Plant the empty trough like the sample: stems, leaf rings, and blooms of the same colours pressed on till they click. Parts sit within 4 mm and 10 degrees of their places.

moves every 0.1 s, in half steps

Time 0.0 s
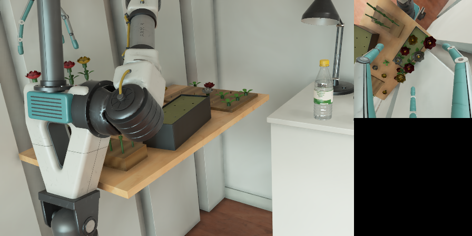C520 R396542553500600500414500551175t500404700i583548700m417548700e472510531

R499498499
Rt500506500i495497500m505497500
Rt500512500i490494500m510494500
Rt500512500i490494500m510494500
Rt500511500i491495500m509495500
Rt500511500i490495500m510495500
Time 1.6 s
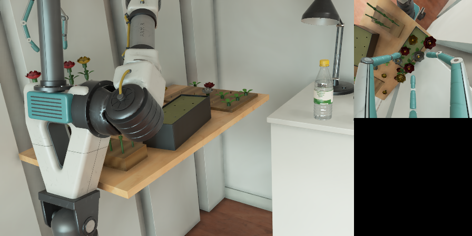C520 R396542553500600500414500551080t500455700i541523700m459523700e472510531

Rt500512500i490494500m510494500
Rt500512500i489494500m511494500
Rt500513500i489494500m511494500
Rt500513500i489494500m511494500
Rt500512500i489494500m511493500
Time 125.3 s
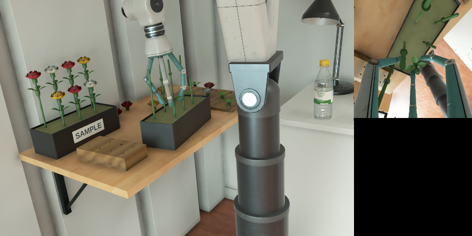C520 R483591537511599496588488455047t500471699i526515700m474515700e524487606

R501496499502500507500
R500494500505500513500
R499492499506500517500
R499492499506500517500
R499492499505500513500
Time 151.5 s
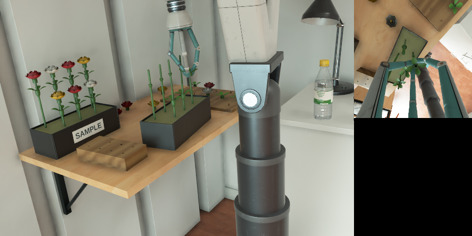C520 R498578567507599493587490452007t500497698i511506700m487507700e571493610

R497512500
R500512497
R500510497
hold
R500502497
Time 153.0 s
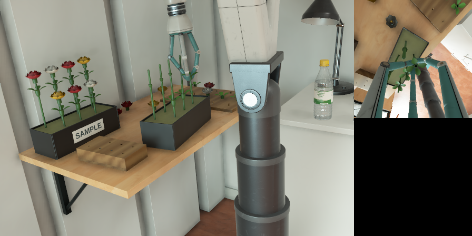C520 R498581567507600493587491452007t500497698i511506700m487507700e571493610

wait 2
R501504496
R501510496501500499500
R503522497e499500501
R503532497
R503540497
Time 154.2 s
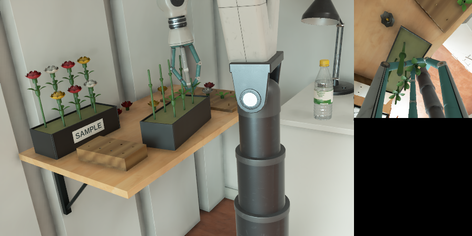C520 R499591567508599493587489452008t500497699i511506700m487507700e568495611

Rt500499500i501501500m499501500
Rt500498500i502501500m498501500
Rt500497500i502502500m498502500
Rt500492500i504503500m495503500
Rt500485500i508505499m491505499
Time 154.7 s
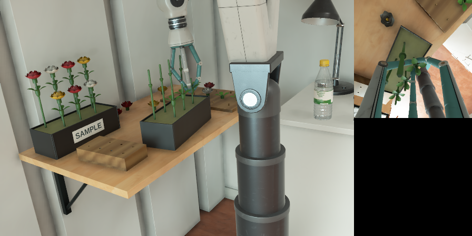C520 R499591567508599493587489452018t500490699i515508700m483510700e568495611

Rt500481501i512507500m488507500
Rt500484501i510506500m490506500
Ri505503500m495503500
Rt500496500m499500500
Rm502499500
R500498497503500503500
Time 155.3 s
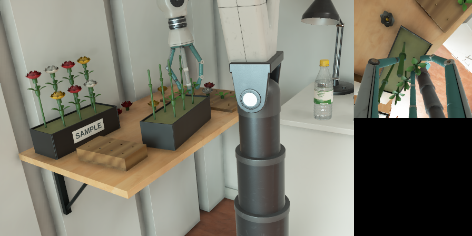C520 R499591567508599493587489452047t500471700i525514700m473516700e568495611

R500496497504500504500m502499500
R498494496509500508500
R497492497510500513500
R497494497510500513500
R498494496507500510500
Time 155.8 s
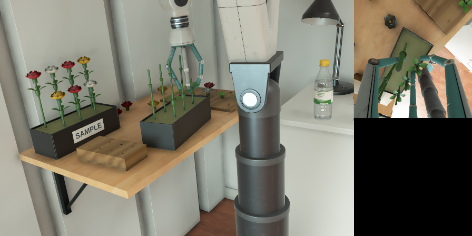C520 R498591567503600498587496451046t500471700i525514700m474515700e570495610

R500494497
R500492497
R500492497501500501500
R500492497
hold
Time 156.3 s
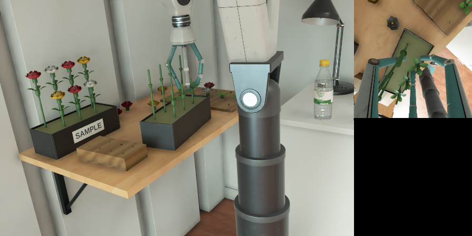C520 R497590567500600500587500451046t500471700i525514700m475515700e571495610

hold
hold
R501486496
R501472496
R501450496
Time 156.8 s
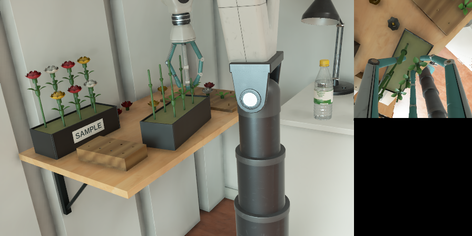C520 R497587567500600500587500451046t500471700i525514700m475515700e571494610

R500428497t500498500i502501500m498501500
R500402500t500494500i505503500m495503500
R496382504500498500500
R486374517500496500500
R474382533e508472497
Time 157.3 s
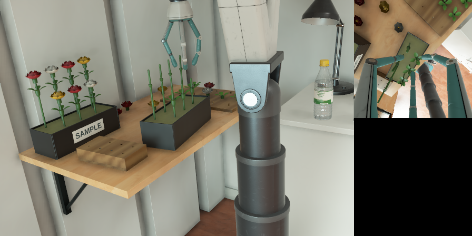C520 R496568569500600500588500452057t500465700i530517700m470517700e574491610

R459414557500496500500
R444454579500494500500
R435500593
R430534599500494500500
R430562599
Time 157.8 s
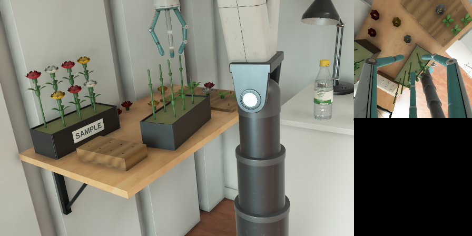C520 R485563585500600499589499455057t500465700i530517700m470518700e570488610

R433578596503494500500
R437590592
R441598587503494503500
R444604582503494503500e451522505
R446608579503494503500e445520503
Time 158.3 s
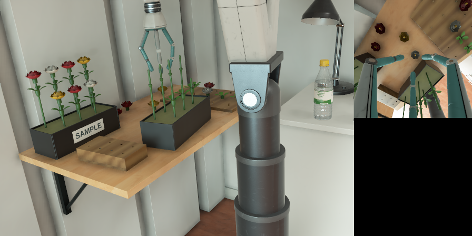C520 R473582603501600499591499459057t500465700i530517700m470518700e560492611

R448610575501494501500
R450612569501494501500
R457612562501494501500
R464604552
R477584536503496503500
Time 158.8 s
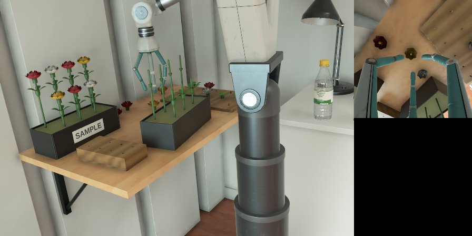C520 R464603616501600499592499462057t500465700i530517700m470518700e548498611

R486560520
R495534509
hold
hold
hold
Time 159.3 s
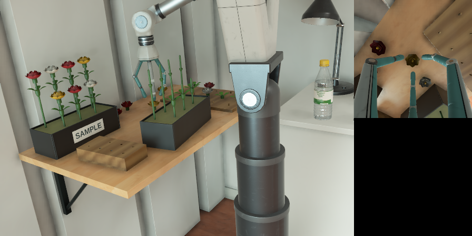C520 R462610619500600500593500463057t500465700i530517700m470518700e544501611

hold
R500506494
R498516493
R497530492
R498540493
R500540494
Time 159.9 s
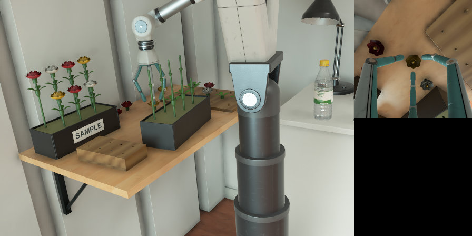C520 R462615618500600500593500463057t500465700i530517700m470518700e543503610

R501532496t500503500i497498500m502499500
R501524496t500509500i492496500m507496500
R501518496t500502500i498499500m502499500
R501516499t500502499i497499499m503498499
R501512499t500503500i497498500m502499500
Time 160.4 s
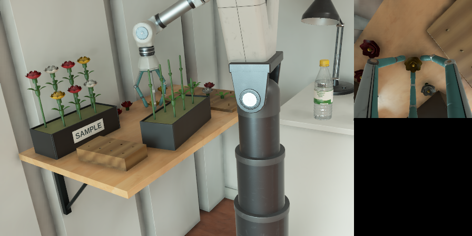C520 R462620618500600500593500463047t500470699i525515699m474515699e541505610

Ri495497500m504498500
R501502496t500504500
Rt500504500i498499500m504498500
Rt500502500i498499500m501499500
Ri499499500m501499500
Rt500501500i498499500m501499500
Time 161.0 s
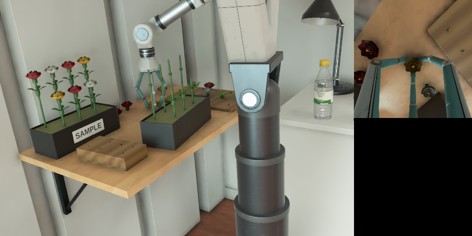C520 R462621618500600500593500463034t500477699i519511700m479512699e541506610

Ri501500500
Ri501500500
hold
R500486497
R501472496
R501450493t500499500
R504430487
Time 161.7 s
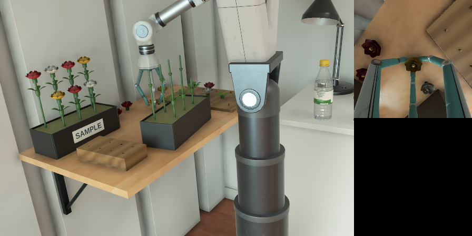C520 R462617618500600500593500463034t500477699i521511700m480512699e542505610

R508408469500502500500e528460508
R513394446499504499500e537454508
R518386426499506499500e538456506
R522384410499506499500e540458505
R523384403500506500500
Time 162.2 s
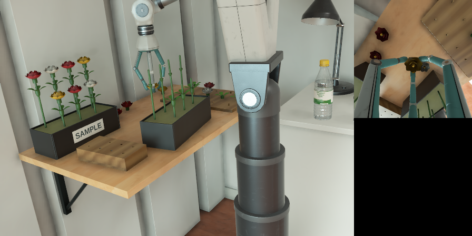C520 R465597606500600500592500460034t500476699i521511700m480512699e549496611

R525386399500506500500
R525388396500506500500
R526392395499506499500
R526394392499506499500
R527398391499506499500
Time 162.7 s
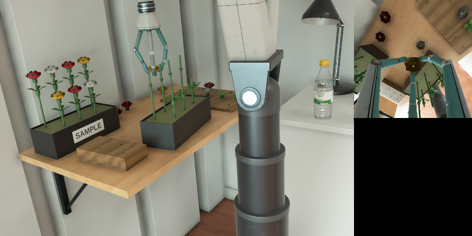C520 R469576587499600500590501456034t500476699i521511700m480512699e554490612

R527400388499508499500e497466497
R529404383
R530408379499506499500
R531414375499506499500
R533424371499506499500
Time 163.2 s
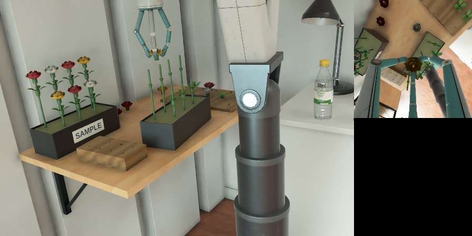C520 R474558564499600500588501452034t500476699i521511700m480512699e551483611

R533436365499506499500
R534460364500506497500
R533486362499506499500e425474483
R530528376500506500500e426486485
R526566398500506500500
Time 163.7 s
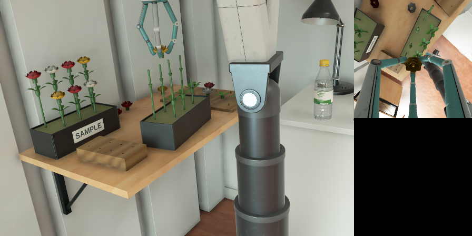C520 R480554539499600500586501449034t500476699i521511700m480512699e536477608

R520594427499506499500
R513604452499506499500
R508590474
R505568486
R504540493499502501500
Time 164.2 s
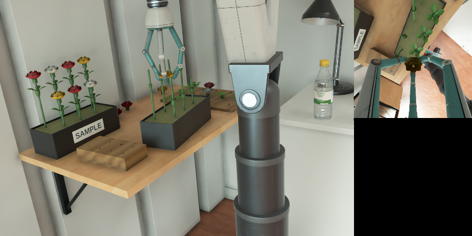C520 R482571532500600500584500446034t500476699i521511700m480512699e526484606

hold
hold
hold
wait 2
R503498500
R506500506501500501500
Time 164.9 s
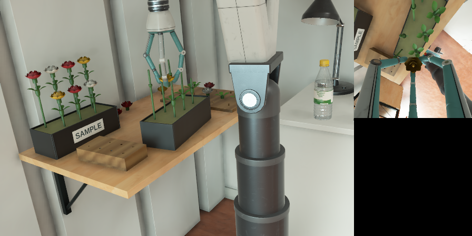C520 R482573532500600499584500446034t500476699i521511700m480512699e526485607

R510504513503500503500
R513506518506500503500
R513508518
R512508517506500503500
R510510513
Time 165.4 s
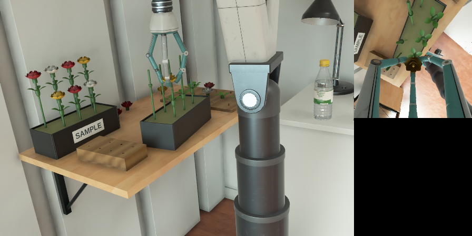C520 R484575535498600502584503446034t500476699i521511700m480512699e530486608

R507512507
R506514503
R503514500
R501512499
R500510497
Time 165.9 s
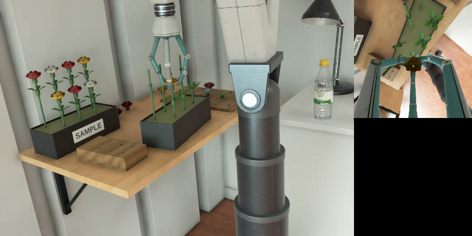C520 R485577537497600503584504446034t500476699i521511700m480512699e531487608

R501508496
R501504496
hold
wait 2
R500500497
R500504497e510494504
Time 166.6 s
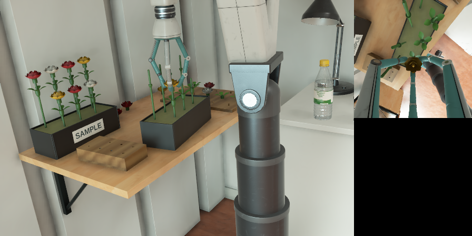C520 R485579537497600503584504446034t500476699i521511700m480512699e531488608

R500506497499500501500e514500503
R500506497t500497500i502502500m497502500
Rt500492500i507505500m492505500
Rt500491500i508505500m492505500
hold
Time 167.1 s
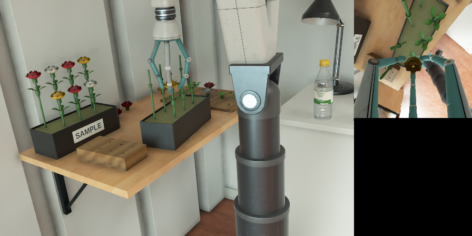C520 R485580537497600502584504446049t500469699i526515700m473516699e532488608

hold
hold
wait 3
R501494496
R503490497499500499500
R503482497497500497500
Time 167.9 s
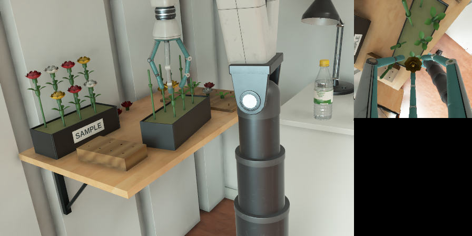C520 R485579537497600502584503446054t500467699i529517700m471517699e532488608

R501476499497500494500
R500468497
R500462497t500503500i497498500m502499500
R501464496499500499500t500508500i492496500m507496500
R501470496t500512500i489494500m510494500
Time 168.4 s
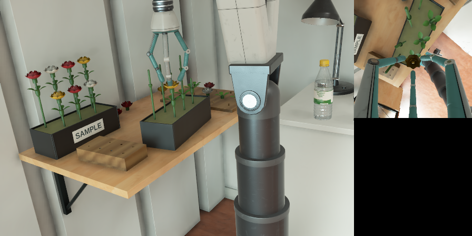C520 R485573537499600500584501446043t500472699i524514700m475514699e533486609

R503480497t500512500i489494500m510494500
Rt500501500i498498500m502499500
R500494497t500501500i498498500m502499500
Rt500503500i498499500m503498500
Rt500503499i497498499m502499499
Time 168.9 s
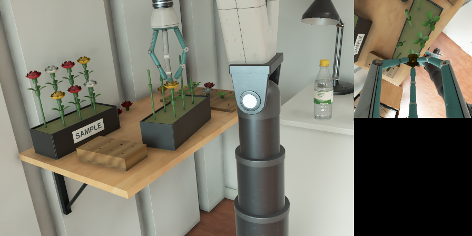C520 R485572537500600500584500446025t500481699i516509700m483510699e534485609

Rt500502500m501499500
Ri499499500
Rt500501500i499499500m501499500
hold
Rt500501500
Ri499500500
hold
Ri501501500
R503504497
R503510497
R503518497
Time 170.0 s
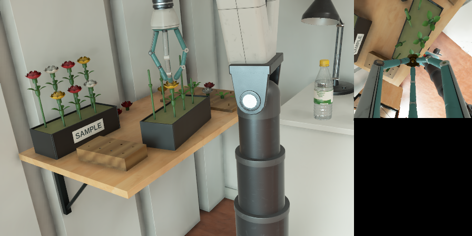C520 R485573537500600500584500446022t500483699i515509699m484509699e534485609

R500522497
R500522497
R501524499t500501500i499499500
R503524497
hold
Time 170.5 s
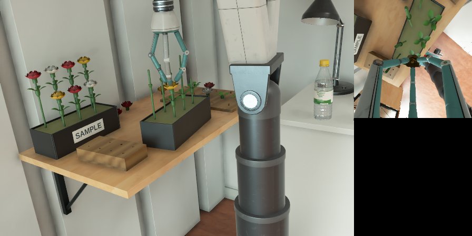C520 R485574536499600500584501446025t500481699i517509699m483509698e534486609

hold
hold
R503514500500500497500
R503510500
R504506501500500494500t500498500i501501501m499502501
R504502501t500490501i508505501m492505501e507496501
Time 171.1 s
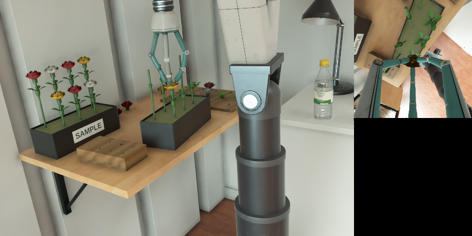C520 R485574537499600500584501446026t500481699i517509699m482510699e534486609

Rt500485501i513508501m488507501
R503500497t500486501m490506500
Rt500489500
Rt500496500
Rt500500499
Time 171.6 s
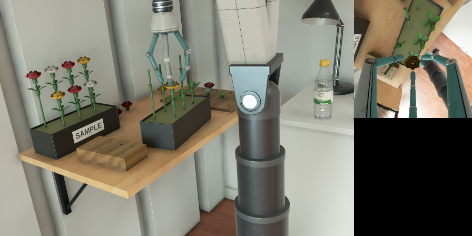C520 R485575537501600500584499446057t500464699i529517700m471517699e533486609

Rt500502500
hold
hold
R501486496
R501472496
